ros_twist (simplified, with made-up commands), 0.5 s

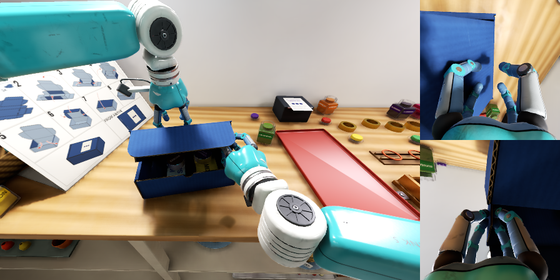R 439 -101 116, 98 11 -15, 1 79 61, 8, tips 0 -10 123, 11 0 125, 0 11 123, -11 0 123. L 519 33 137, 23 1 -97, 66 73 16, 44, tips 0 29 123, 28 0 123, 0 -28 123, -29 0 123. Base. Head -8 39. Camera 161 -12 359, 77 -11 -63, -14 -99 0

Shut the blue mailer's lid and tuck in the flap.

right_twist: {linear: {x: 0.000, y: 0.000, z: 0.000}, angular: {x: 0.00, y: 0.00, z: 0.00}}
right_gripper: {position: 0.022}
right_thumb: {thumb_x: 0.000, thumb_y: -0.012, thumb_z: 0.000}
right_index: {index_x: 0.011, index_y: 0.000, index_z: -0.002}
right_middle: {middle_x: 0.000, middle_y: 0.010, middle_z: 0.000}
right_ring: {ring_x: -0.008, ring_y: 0.000, ring_z: -0.001}
left_twist: {linear: {x: 0.000, y: 0.000, z: 0.000}, angular: {x: 0.00, y: 0.00, z: 0.00}}
left_gripper: {position: 0.049}
left_thumb: {thumb_x: 0.000, thumb_y: 0.000, thumb_z: 0.000}
left_index: {index_x: 0.005, index_y: 0.000, index_z: 0.000}
left_middle: {middle_x: 0.000, middle_y: -0.003, middle_z: 0.000}
left_ring: {ring_x: 0.000, ring_y: 0.000, ring_z: 0.000}
cmd_vel: {linear: {x: 0.000, y: 0.000}, angular: {z: 0.000}}
head: {pan: 0.00, tilt: 0.00}
